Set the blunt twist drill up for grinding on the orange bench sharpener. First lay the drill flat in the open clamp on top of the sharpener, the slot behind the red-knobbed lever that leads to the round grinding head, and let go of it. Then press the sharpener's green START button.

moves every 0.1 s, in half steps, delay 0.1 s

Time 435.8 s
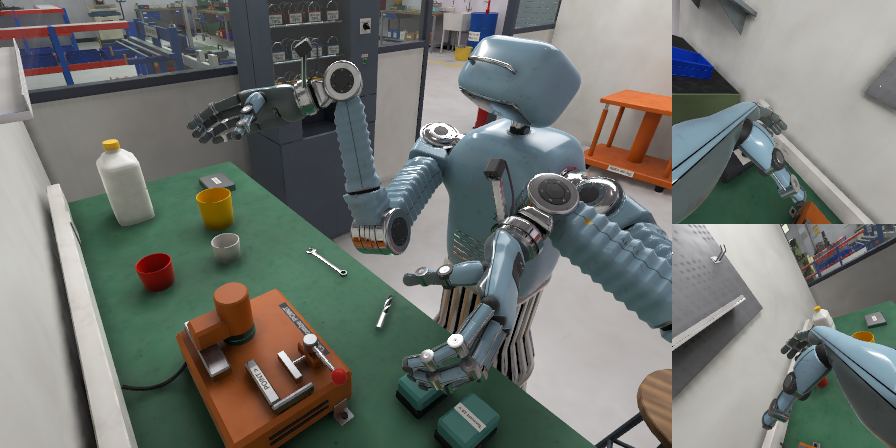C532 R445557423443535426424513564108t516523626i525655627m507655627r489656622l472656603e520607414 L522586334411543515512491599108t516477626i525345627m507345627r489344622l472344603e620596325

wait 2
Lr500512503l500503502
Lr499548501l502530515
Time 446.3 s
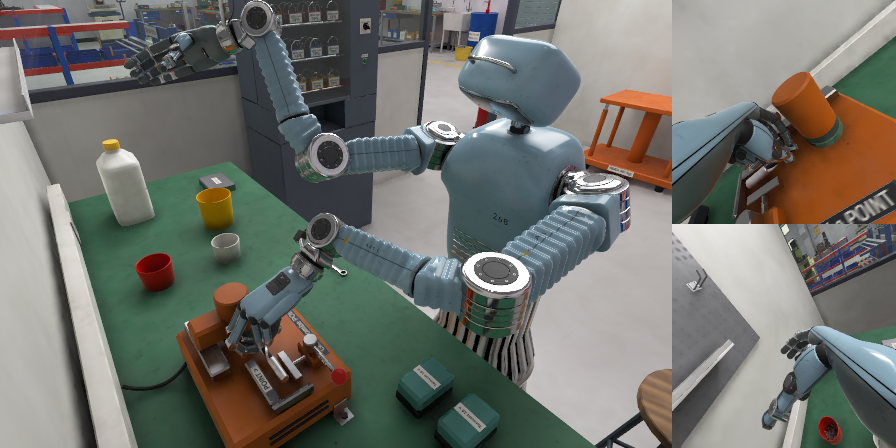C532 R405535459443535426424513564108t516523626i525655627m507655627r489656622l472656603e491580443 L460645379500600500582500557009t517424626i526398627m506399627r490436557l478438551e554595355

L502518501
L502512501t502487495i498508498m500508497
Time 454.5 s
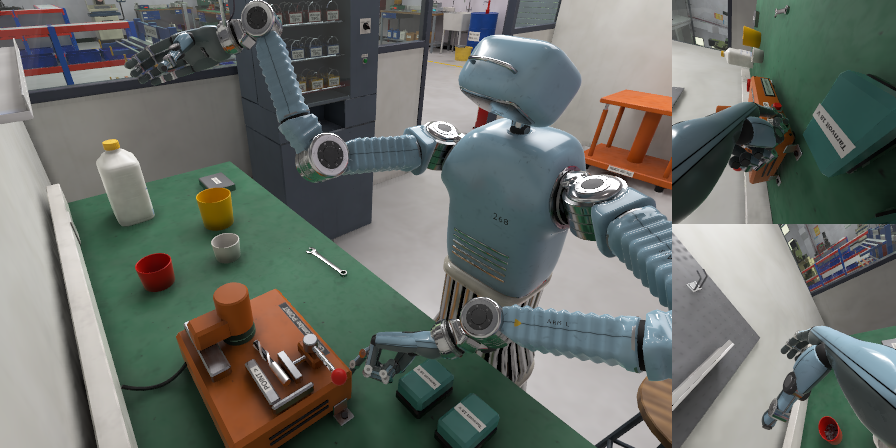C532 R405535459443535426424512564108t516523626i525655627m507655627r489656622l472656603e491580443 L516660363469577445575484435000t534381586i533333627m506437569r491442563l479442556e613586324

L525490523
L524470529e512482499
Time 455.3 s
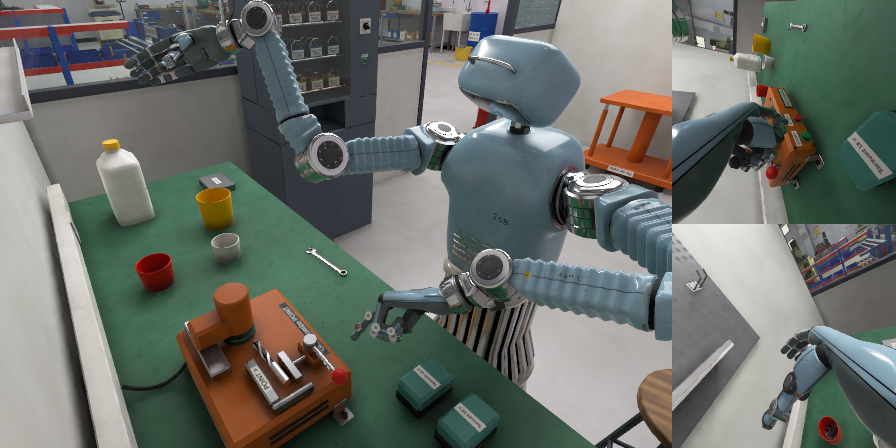C532 R405535459443535426424512564108t516523626i525655627m507655627r489656622l472656603e491580443 L519641371469577444575484436000t534381586i532334627m506437569r491442563l479442556e614575325

L493462506
L497480503
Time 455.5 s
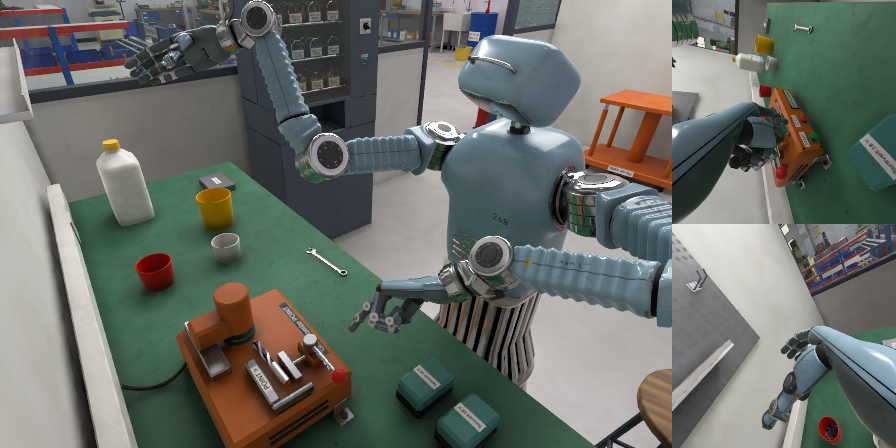C532 R405535459443535426424512564108t516523626i525655627m507655627r489656622l472656603e491580443 L518636371469577444575484436000t534381586i532334627m506437569r491442563l479442556e614572326

L499494502
hold
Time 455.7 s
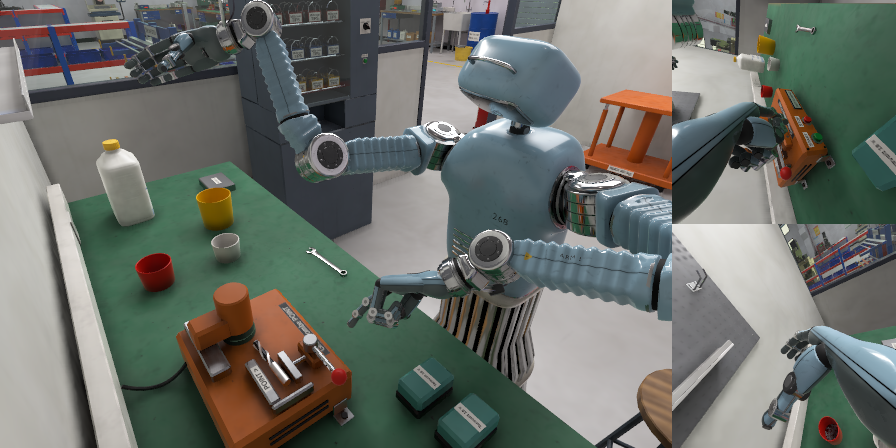C532 R405535459443535426424513564108t516523626i525655627m507655627r489656622l472656603e491580443 L517635372469577444575484436000t534381586i532334627m506437569r491442563l479442556e614570326

hold
hold
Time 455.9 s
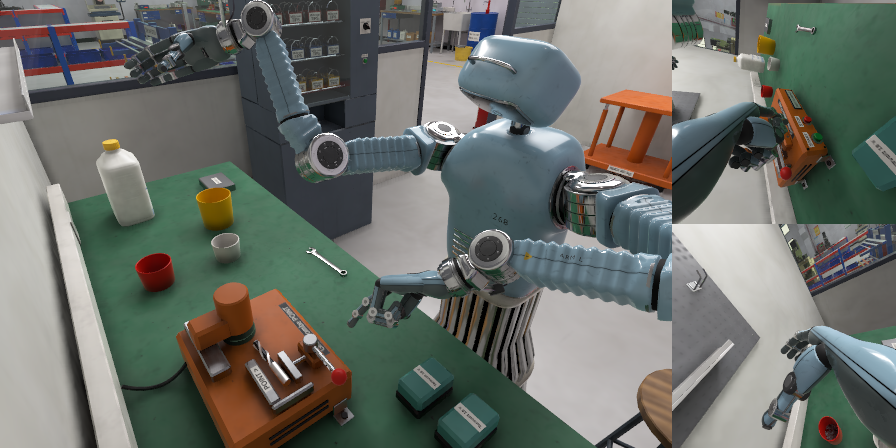C532 R405535459443535426424512564108t516523626i525655627m507655627r489656622l472656603e491580443 L517635372469577444575484436000t534381586i532334627m506437569r491442563l479442556e614570326

hold
hold
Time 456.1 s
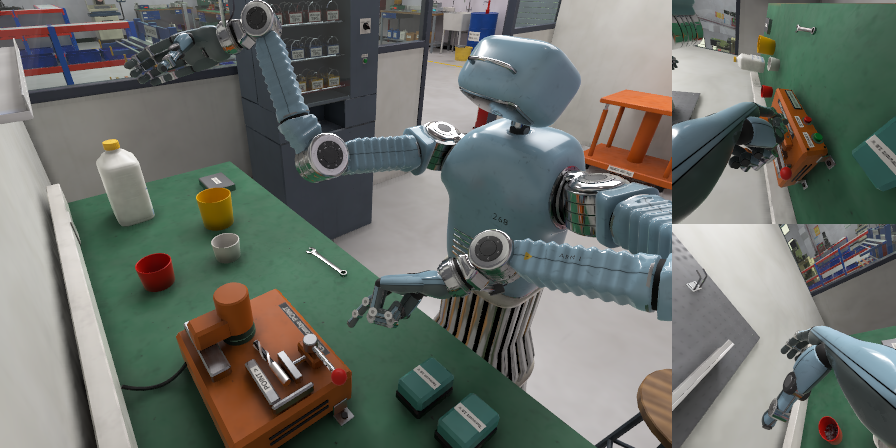C532 R405535459443535426424513564108t516523626i525655627m507655627r489656622l472656603e491580443 L517635372469577444575484436000t534381586i532334627m506437569r491442563l479442556e614570326

hold
hold
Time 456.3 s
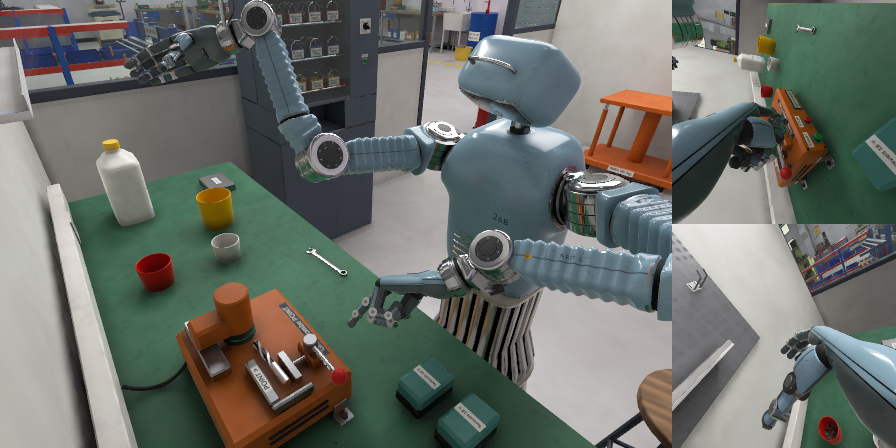C532 R405535459443535426424513564108t516523626i525655627m507655627r489656622l472656603e491580443 L517635372469577444575484436000t534381586i532334627m506437569r491442563l479442556e614570326

done
